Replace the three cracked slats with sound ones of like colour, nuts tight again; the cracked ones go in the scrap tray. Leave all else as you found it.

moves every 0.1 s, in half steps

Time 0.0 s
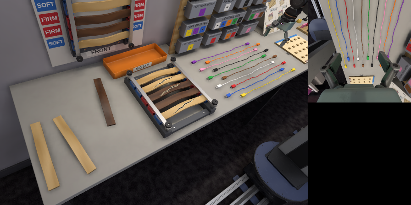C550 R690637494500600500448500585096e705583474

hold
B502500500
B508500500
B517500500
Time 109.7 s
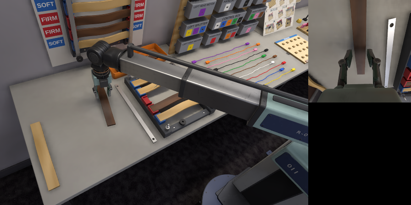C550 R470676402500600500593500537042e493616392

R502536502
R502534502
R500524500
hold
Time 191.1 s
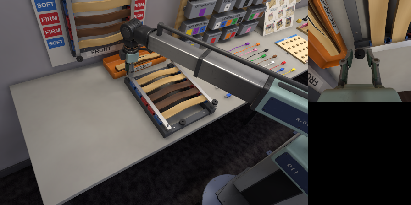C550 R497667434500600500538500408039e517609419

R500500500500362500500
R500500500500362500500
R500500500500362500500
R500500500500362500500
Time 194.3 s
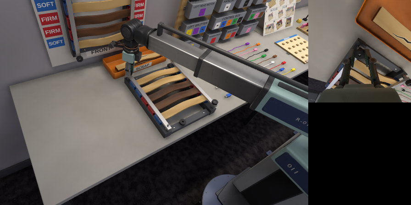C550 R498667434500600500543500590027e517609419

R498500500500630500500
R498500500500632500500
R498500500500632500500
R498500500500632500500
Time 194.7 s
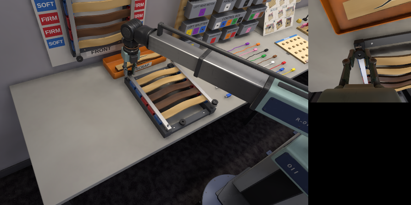C550 R498667434500600500591500541027e517609419

R498500500500632500500
R498500500500632500500
R498500500500624500500
R498500500500586500500
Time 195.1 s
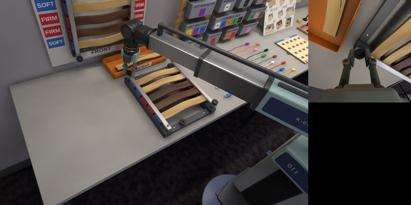C550 R498667434500600500590500456027e517609419

R498500500500544500500
hold
hold
hold
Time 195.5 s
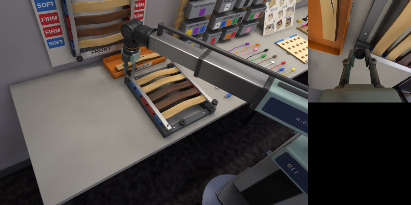C550 R498667434500600500585500447027e517609419

R498500500500520500500
R498500500500534500500
R498500500500532500500
hold
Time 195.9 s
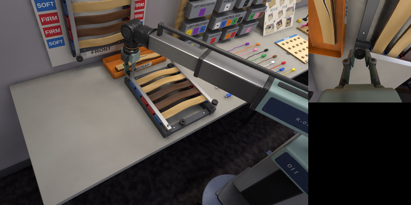C550 R498668434500600500576500435027e517609419

R498500500500508500500
hold
hold
R498500500500504500516
hold
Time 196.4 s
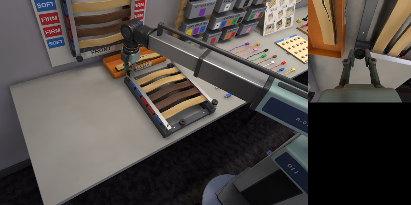C550 R498668434500600500575500434027e517609419

hold
hold
R500498500
R500488500
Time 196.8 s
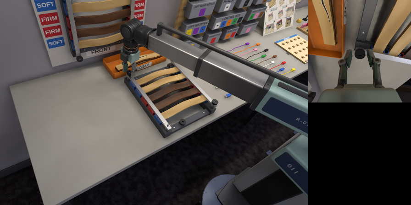C550 R497667434500600500574500433043e517609419

R502474500500498500500
R506460495500490500500
R511458491500480500500
R520468480500460500500
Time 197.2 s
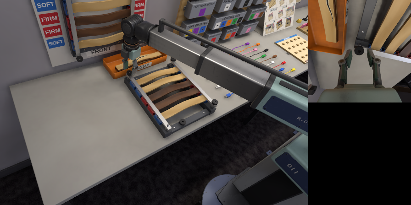C550 R498662434500600500578500437043e518604419

R531484470500440500500
R544496461500418500500
R553500452500402500500
R560500447500388500500
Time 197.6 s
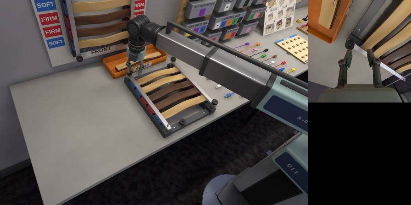C550 R505660427500600500597500477043e525602412

R562500443500380500500
R564500443500378500500
R564500441500376500500
R564500441500376500500
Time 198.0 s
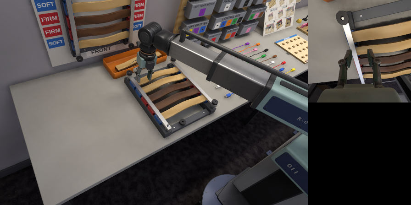C550 R516660417500600500587500549043e537602402

R564500441500376500500
R564500441500376498500
R564500441500376498500
R564500441500376498500
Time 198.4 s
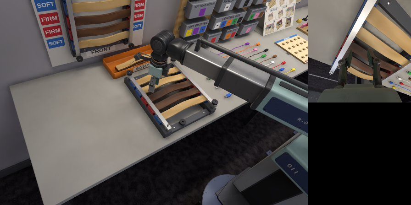C550 R528660406500600500529500596043e548602392

R564500441500376500500
R564500441500376500500
R564500441500376500500
R564500443500376500500
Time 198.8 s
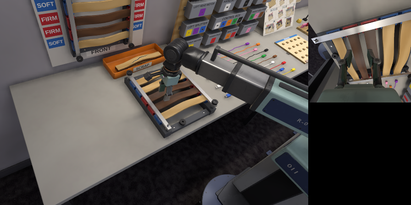C550 R539660396500600500455500589043e560602381

R566500442500376500500
R566500442500376498500
R564500441500378498500
R560500445500382500500
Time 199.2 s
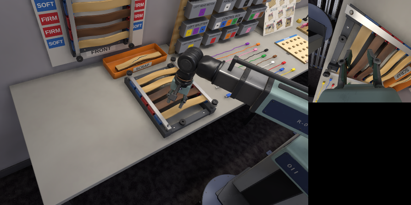C550 R551660385500600500406500534043e571602371

R555500448500390500500
R547506456500408500500
R538518466500426500500
R526540477500450500500
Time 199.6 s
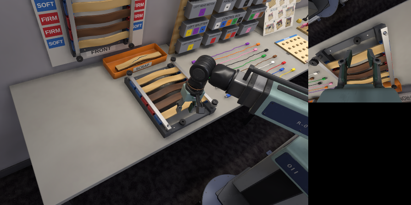C550 R559661377500600500403500475043e581602363

R515558486500470498500
R505558493500486498500
R502548498
R502528500
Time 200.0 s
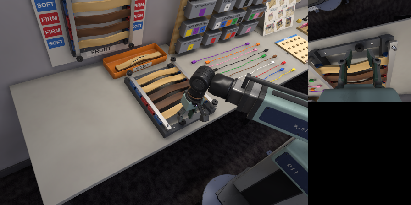C550 R561670375500600500407500462043e582610362

hold
R500502500
hold
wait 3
R500514500
